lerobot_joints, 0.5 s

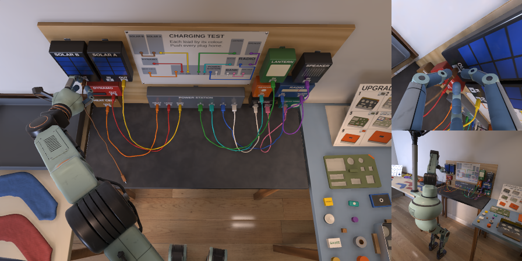R joints -48 42 74 95 -42 -15, 612 457 1055, 86 3 -50, 28 -86 42, 22, tips 0 -19 146, 16 9 146, -17 10 146. Torso joints 263. Base. Camera 178 31 1877, 35 2 -94, 9 -100 1
{"j1.pos": -47.7, "j2.pos": 42.1, "j3.pos": 73.5, "j4.pos": 94.6, "j5.pos": -41.8, "j6.pos": -14.9, "grip.pos": 15, "thumb_x.pos": 0.0, "thumb_y.pos": -19.3, "thumb_z.pos": 146.2, "index_x.pos": 15.5, "index_y.pos": 8.8, "index_z.pos": 145.7, "middle_x.pos": -17.2, "middle_y.pos": 9.7, "middle_z.pos": 146.2, "t1.pos": 262.7, "forward.pos": 0.0, "left.pos": 0.0, "turn_left.pos": 0.0}

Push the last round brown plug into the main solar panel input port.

{"j1.pos": -53.0, "j2.pos": 42.7, "j3.pos": 71.6, "j4.pos": 103.4, "j5.pos": -58.9, "j6.pos": -11.0, "grip.pos": 27, "thumb_x.pos": 0.0, "thumb_y.pos": -26.9, "thumb_z.pos": 146.2, "index_x.pos": 23.1, "index_y.pos": 13.4, "index_z.pos": 146.2, "middle_x.pos": -22.5, "middle_y.pos": 13.2, "middle_z.pos": 146.2, "t1.pos": 262.7, "forward.pos": 0.0, "left.pos": 0.0, "turn_left.pos": 0.0}
